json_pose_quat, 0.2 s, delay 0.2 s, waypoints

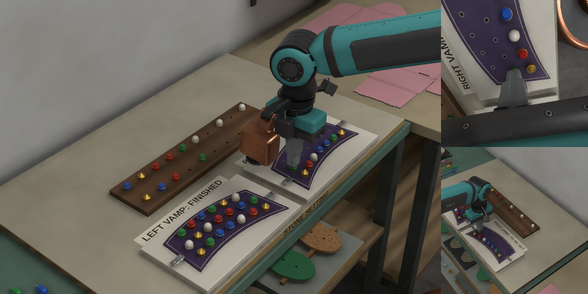R 427 265 862, 0 0 -100, -94 -33 0, 0. Camera -405 901 1648, 70 -40 -59, -51 -86 -3
{"arm": {"position": [0.427, 0.265, 0.862], "rotation": [0.001, 0.816, -0.578, 0.000], "gripper": 0.000}}

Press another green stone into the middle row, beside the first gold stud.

{"arm": {"position": [0.426, 0.264, 0.851], "rotation": [0.003, 0.816, -0.578, 0.000]}}
